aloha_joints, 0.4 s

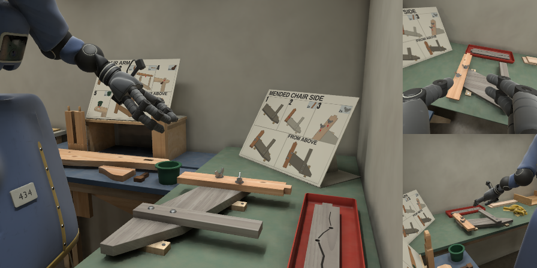R joints 165 0 -93 135 -73 16 -43, 454 134 1031, 79 -4 -62, -5 -100 1, 70, tips 0 -47 176, 15 45 178, -15 45 178. Torso joints 351. Base. Camera 676 -729 1175, -14 97 -21, 99 14 -1
[2.888, 0.003, -1.623, 2.348, -1.276, 0.286, -0.748, 0.46, 0.000, -0.047, 0.176, 0.015, 0.045, 0.178, -0.015, 0.045, 0.178, 0.351, 0.000, 0.000, 0.000]

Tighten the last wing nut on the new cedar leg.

done
